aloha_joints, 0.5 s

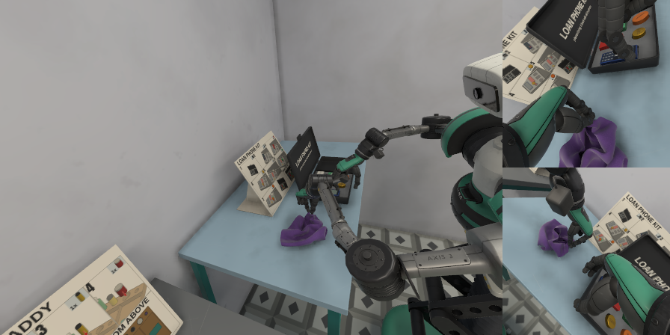R joints 36 76 -30 138 59 -68 42, 421 -205 133, -1 5 -100, 96 26 0, 55, tips 15 12 124, 24 81 125, 7 81 125, -10 40 66, -22 39 59. L joints 74 16 -74 85 56 -61 16, 539 -97 67, 0 0 -100, -64 77 0, 0, tips 15 -42 125, 24 -47 125, 6 -53 126, -10 -43 56, -22 -42 51. Torso joints 230. Base. Camera 346 658 669, 45 -77 -44, -89 -44 -15
[1.298, 0.283, -1.293, 1.486, 0.984, -1.060, 0.287, 0.00, 0.015, -0.042, 0.125, 0.024, -0.047, 0.125, 0.006, -0.053, 0.126, -0.010, -0.043, 0.056, -0.022, -0.042, 0.051, 0.624, 1.334, -0.516, 2.409, 1.032, -1.185, 0.739, 0.57, 0.015, 0.012, 0.124, 0.024, 0.081, 0.125, 0.007, 0.081, 0.125, -0.010, 0.040, 0.066, -0.022, 0.039, 0.059, 0.230, 0.000, 0.000, 0.000]

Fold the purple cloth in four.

[1.425, 0.397, -1.204, 1.633, 1.069, -1.178, 0.278, 0.00, 0.016, -0.055, 0.120, 0.022, -0.042, 0.123, 0.006, -0.046, 0.123, -0.010, -0.042, 0.056, -0.021, -0.041, 0.051, 0.680, 1.055, -0.480, 2.070, 1.169, -1.068, 0.859, 0.36, 0.016, 0.022, 0.124, 0.023, 0.074, 0.125, 0.007, 0.074, 0.125, -0.010, 0.040, 0.066, -0.021, 0.039, 0.058, 0.231, 0.000, 0.000, 0.000]
